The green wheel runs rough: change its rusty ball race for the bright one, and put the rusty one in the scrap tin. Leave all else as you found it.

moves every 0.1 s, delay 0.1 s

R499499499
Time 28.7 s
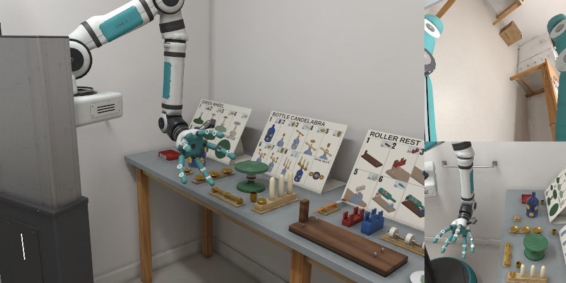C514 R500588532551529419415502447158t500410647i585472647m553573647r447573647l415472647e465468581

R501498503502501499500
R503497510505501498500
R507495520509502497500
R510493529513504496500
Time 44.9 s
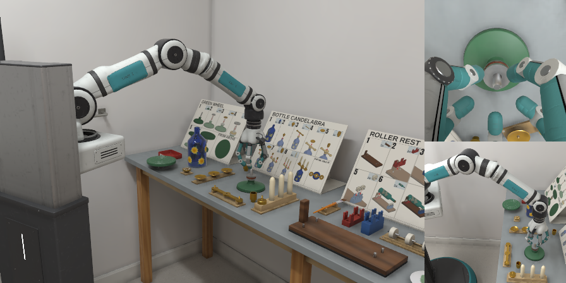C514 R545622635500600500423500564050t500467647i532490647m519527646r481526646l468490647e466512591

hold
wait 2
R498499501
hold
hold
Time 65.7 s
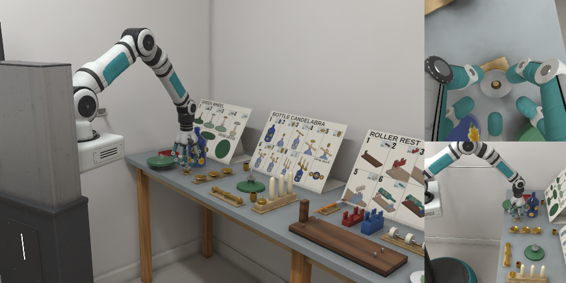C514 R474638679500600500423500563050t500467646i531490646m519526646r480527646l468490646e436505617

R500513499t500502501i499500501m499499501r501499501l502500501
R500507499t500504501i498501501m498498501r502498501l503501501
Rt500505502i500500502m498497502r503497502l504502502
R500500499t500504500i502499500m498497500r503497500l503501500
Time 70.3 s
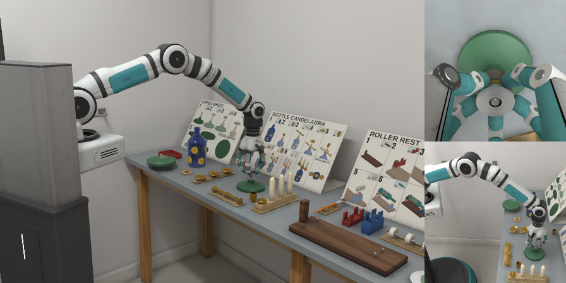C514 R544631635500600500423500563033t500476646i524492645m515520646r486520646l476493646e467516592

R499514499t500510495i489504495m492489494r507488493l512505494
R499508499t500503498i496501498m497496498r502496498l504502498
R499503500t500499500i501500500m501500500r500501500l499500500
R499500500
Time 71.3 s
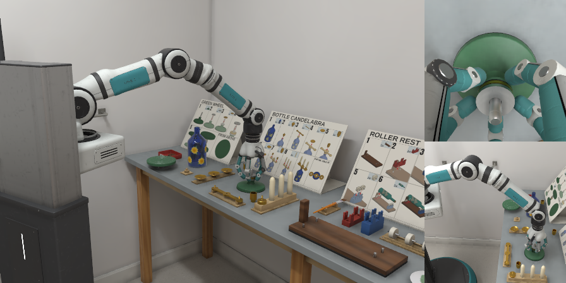C514 R544636635500600500423500563050t500466647i532490646m519526646r481526647l469490646e469520593

Rt500489500i512496501m508510500r493510500l489496500
R499498499t500489500i512496500m508510500r493510500l489496500
R499493499t500489500i512496500m507510500r493510500l489496500
R499487499t500489500i512496500m507510500r493509500l489496500
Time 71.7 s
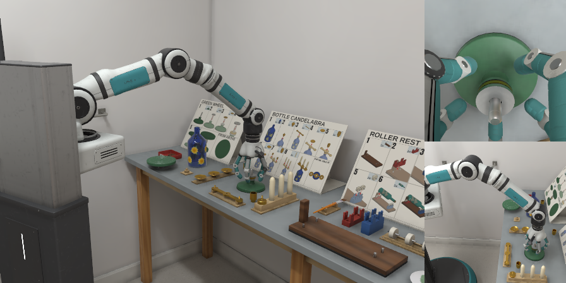C514 R544636635500600500423500563075t500454647i544486647m527537646r474536647l458486646e469519592

R499479500t500489500i512496500m507510500r493509500l489496500
R498472500t500489500i512496500m507510500r493510500l488496500
R492470502502500499500t500489500i511496500m507510500r493510500l488496500
R485474504503500497500t500489500i511496500m507509500r493510500l488496500
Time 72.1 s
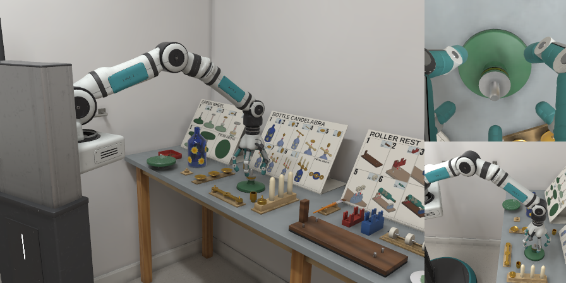C514 R544627635500600500423500563103t500440647i558481647m535548647r466548647l444482647e467514592

R471481509505500494500t500489500i511496500m507509500r493509500l489496500
R458488513507500491500t500489500i511497500m507509500r493509500l489496500
R450492515508500490500t500489500i511497500m507510500r493509500l489497500
R448495516508500491500t500488500i511497500m507510500r493510500l489497500
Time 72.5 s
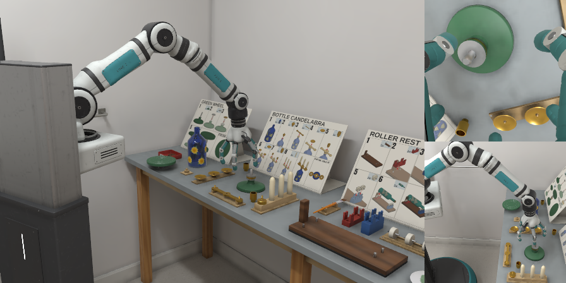C514 R530620640511599509423503563131t500426647i572477647m543559647r457559647l430477647e457498590

R448497516508500493500i510497500m506509500r493509500l490497500
R448497516507500494500t500493500
R448497516506500496500t500496500i501499500
R448498516505500498500t500498500
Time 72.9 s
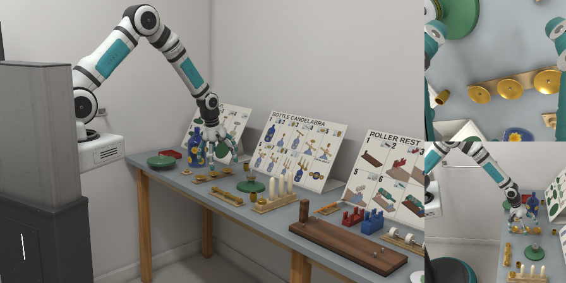C514 R508618647521596520423504564156t500415647i583473647m550570647r449569647l419474647e443485590

R449499516504500499500
R450499517503499501500
R450499518501499503500
R451499520500499504500
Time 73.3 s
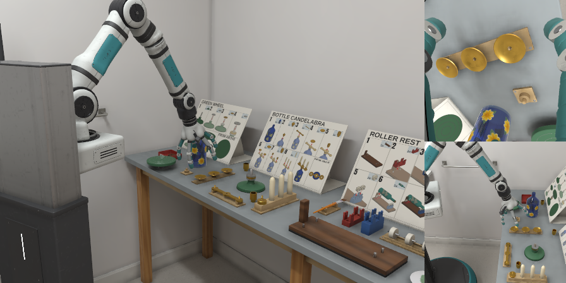C514 R487618654522594525423501564157t500414647i582473647m551570647r449569647l418474647e433479591

R453500524499499504500
R455500527498500505500
R458501532497500506500
R462501536495500506500
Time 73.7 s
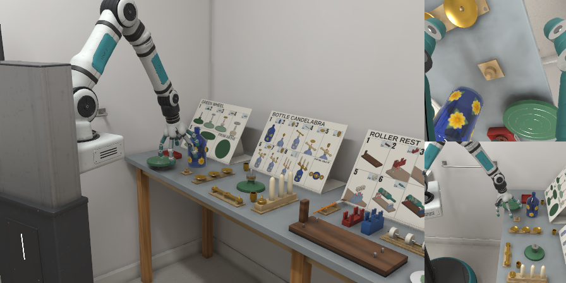C514 R464619667515596522423498564157t500414647i582473647m551570647r449569647l419474647e423479598

R466501540494499506500
R470501543493499506500
R473503545492500507500
R476506546491500507500
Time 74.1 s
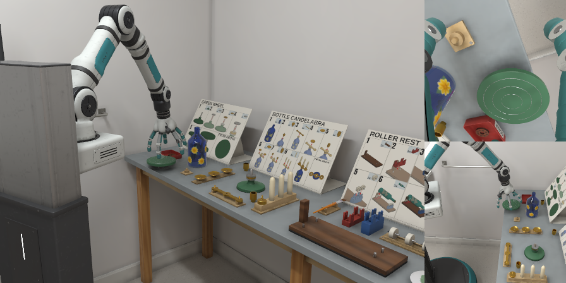C514 R452620683508599512423498563157t500414647i582473647m551570647r449569647l419474647e420484607

R481513540492500506500
R485520531494500504500
R491522518497500502500
R496519508499500501500
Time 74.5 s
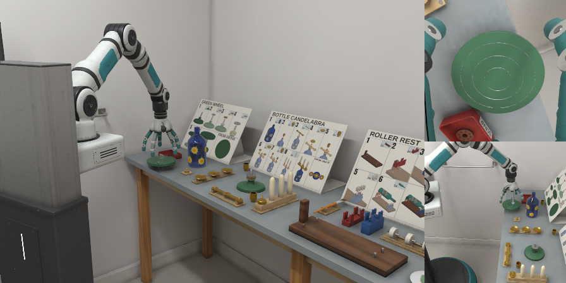C514 R443626699501600501423500564157t500414647i582473647m551570647r449569647l419474647e418499621

R499511502
hold
hold
hold
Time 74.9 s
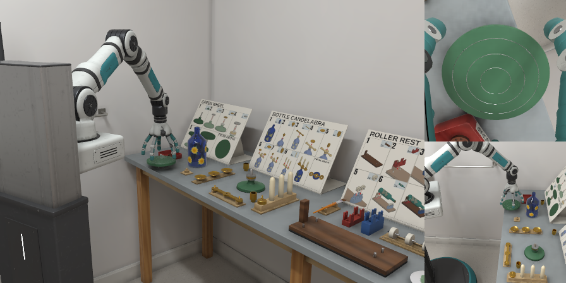C514 R443631700500600500423500564157t500414647i582473647m551570647r449569647l419474647e419504624

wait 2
R502499498
hold
R501499498
hold
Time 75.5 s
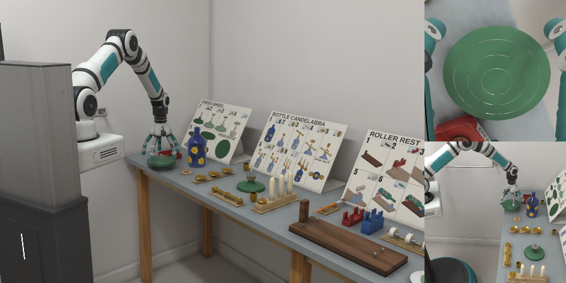C514 R443631700500600500423500564157t500414647i582473647m551570647r449569647l419474647e419504624

hold
R500505499t500501500m500499500l501500500
R499512499t500503501i498501501m499498501r502498501l503501501
R499516499500499501500t500506501i492503502m495493502r505494502l508503502
R500516499t500499500i501500500m500501500r500501500l499500500
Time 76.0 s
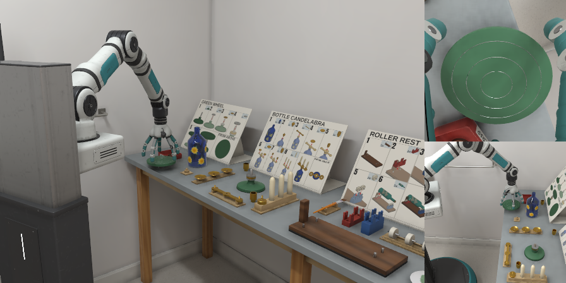C514 R443634700500600500423500564155t500415647i582473647m550569647r449569647l419474647e419505625

R500514499500500500500t500502501i497501501m498497501r502498501l504501501
R500512499t500499499i503499498m501502498r498502498l498499498
R500506499t500504499i498501499m499498499r501498499l503501499
R500503498t500506499i495502499m497496499r503496499l505501499
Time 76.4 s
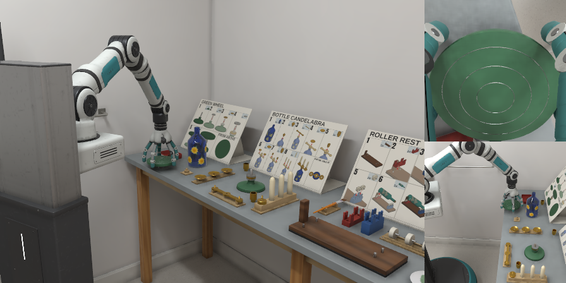C514 R443640700500600500423500563149t500417648i578474648m548566648r452567648l423475648e420509627

Rt500509499i492503499m495493499r505493499l508503499
Rt500510500i490503500m494492500r506492500l509503500
Rt500506500i491503500m495493500r506492500l499500500
Rt500506502i487504502m492488502r508489502l515505502
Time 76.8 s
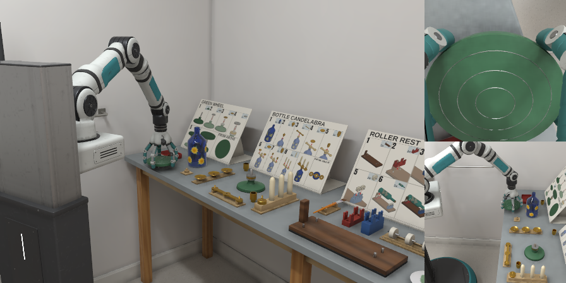C514 R443641700500600500423500563135t500425646i572477647m544562646r455561647l428477646e420510627

Rt500517502i472509501m482475501r517476501l532510500
Rt500528501i459513498m475465498r526465498l545514496
R501491499m475466497r525466498l543514496
R501479499
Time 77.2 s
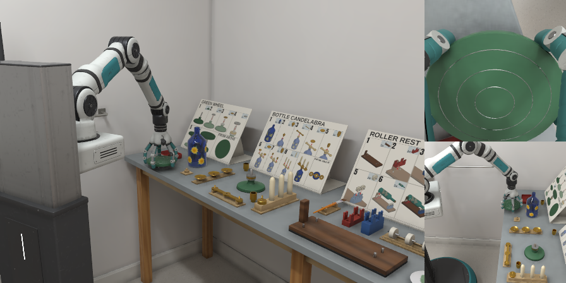C514 R443641700500600500423500563132t500425647i570477647m543559647r457559647l430477647e420510627

R501464498i460514497r523468498
R502451495
R506449490
R510457483
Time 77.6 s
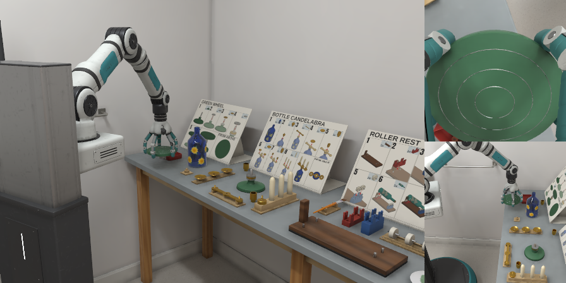C514 R443626699500600500422500563132t500425647i570476647m543559647r457559647l430477647e419502623

R516471473
R521484465
R526492459
R529496457
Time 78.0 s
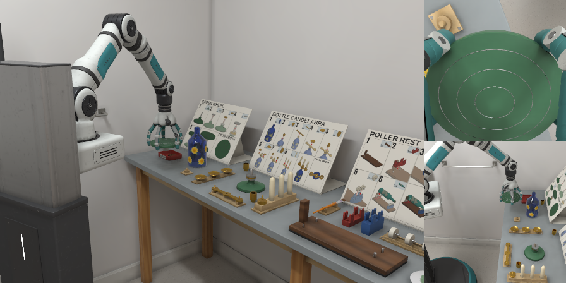C514 R451616687500600500422500563132t500425647i570476647m543559647r457559647l430477647e420491613

R533497458
R536498459
R540498462
R542498465
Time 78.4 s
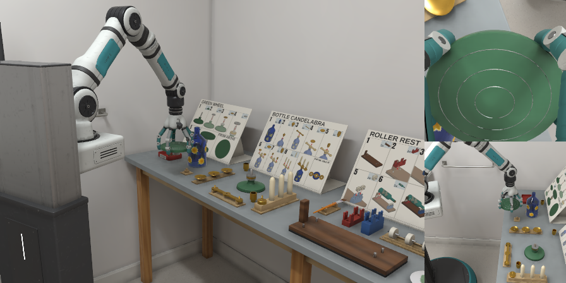C514 R465616669500600500422499563132t500425647i570476647m543559647r457559647l430477647e426485605

R545498469m475467497r523467498l542513496
R547498473
R549498476
R550497478
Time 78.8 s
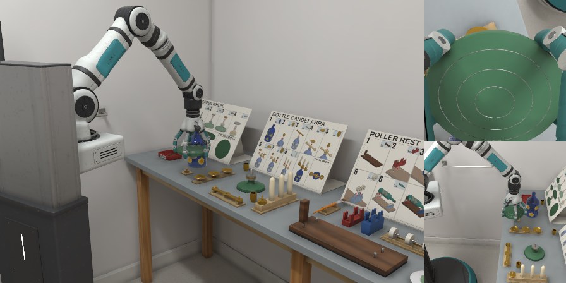C514 R488616656499600500422499563132t500425647i570477647m543559647r457559647l430476647e437486598

R550497479
R550497480
R550498480
R550498480
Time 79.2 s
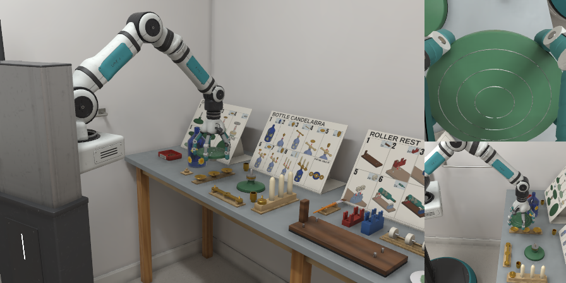C514 R510616648499600500422499563132t500425647i570477647m543559647r457559647l430476647e448492595

R550498480i459513497r522467497l543513496
R550497480
R549498480
R547499481
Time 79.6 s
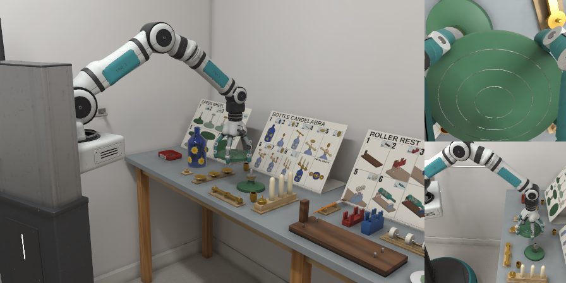C514 R532616640499600500422499563131t500425647i570476647m543559647r456558647l430476647e458501592

R539502484
R526504489
R513503494
R504500498
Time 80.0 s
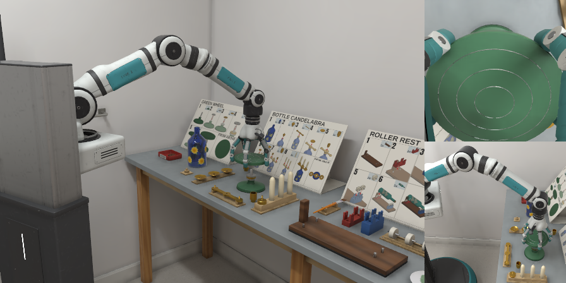C514 R544618635499600500423499563131t500425647i570476647m543559647r456558647l430476647e464509590

hold
hold
hold
Ri459512497
hold
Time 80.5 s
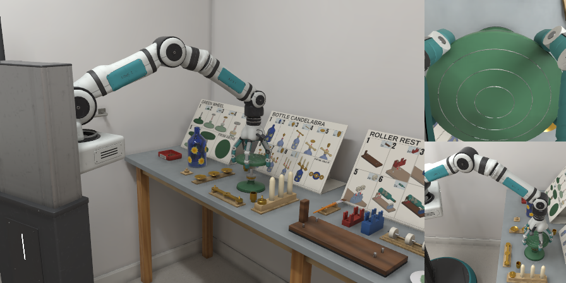C514 R545619635500600500423500563131t500425647i570476647m543559647r456558647l430476647e465510590

R498497500
hold
R498497500
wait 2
R498499500500500499500
R497502500499500498500
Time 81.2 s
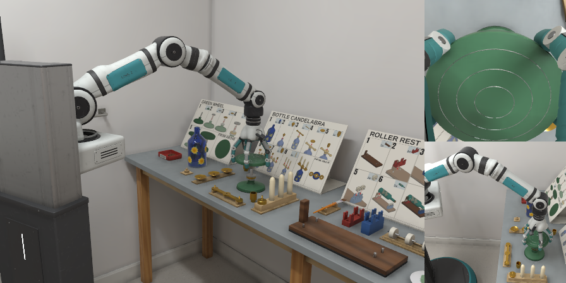C514 R544619635500600500423500563131t500425647i570476647m543559647r456558647l430476647e465510590

R497505500
R498506500
R499508499
R499511500
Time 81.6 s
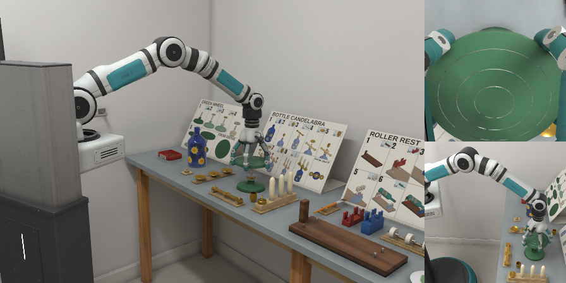C514 R544622635502600499423502563131t500425647i570476647m543559647r457558647l430476647e465510591

R499511500
R499508500
hold
R499499500i459511497m476467497l543512496
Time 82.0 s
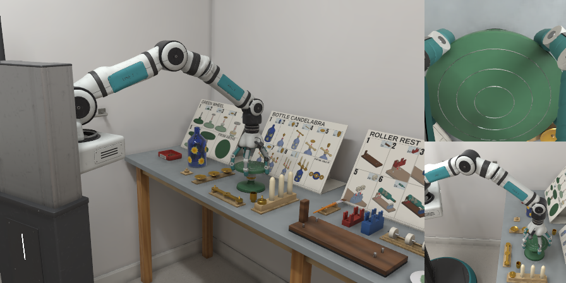C514 R544627635501600499423502563131t500425647i570476647m543558647r457558647l430476647e466513592

hold
hold
R499497500
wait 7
R499499500t500520501i470508500m483477500r516477500l531508499
Rt500506501i491502501m495493501r505493501l509502501
Rt500499500i501500500m500500501r500500501l499500500
Rm500501500r500501500
R499499499r499500500
Rt500500501i500500501m500501500r499500500l500500501
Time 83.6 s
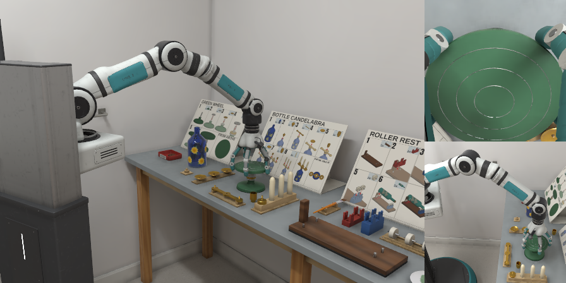C514 R544627635501600499423502563137t500421647i573475647m545561647r455560647l427475647e466513592

Rt500497500i502499500m501502500r498502500l497499500
Rt500493499i507498500m504506500r496507500l493498500
Rt500495500i507499500m504506500l494499500
Rt500498500i504500500l497500500
Ri500501500
hold
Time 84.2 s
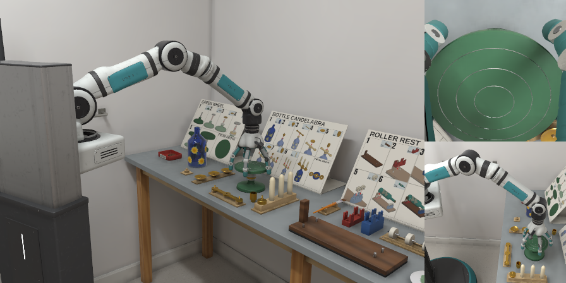C514 R544627635501600499423502563150t500416647i580474647m549567647r451567647l421474647e466513592

R499497499t500499500i501500500m501502500r499502500l498500500
R499489499t500495500i505499500m503504500r497505500l495499500
R498479499500500499500t500494500i506498500m504505500r496505500l494498500
R494468497502500496500
R489463494504500493500m501502500r499501500
